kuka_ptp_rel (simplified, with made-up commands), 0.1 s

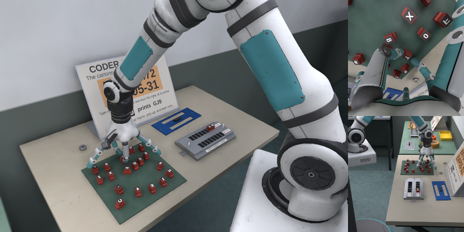R joints 8 35 108 0 37 37, 563 -73 31, 0 0 -100, 70 -71 0, 91, tips 0 -22 147, 112 -36 129, 12 17 146, -69 95 129, -112 -36 129. Torso joints 701. Camera 174 427 604, 33 -77 -55, -90 -43 6

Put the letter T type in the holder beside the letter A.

PTP_REL {A1 0.02, A2 0.26, A3 -0.13, A4 0.00, A5 -0.13, A6 -0.02}
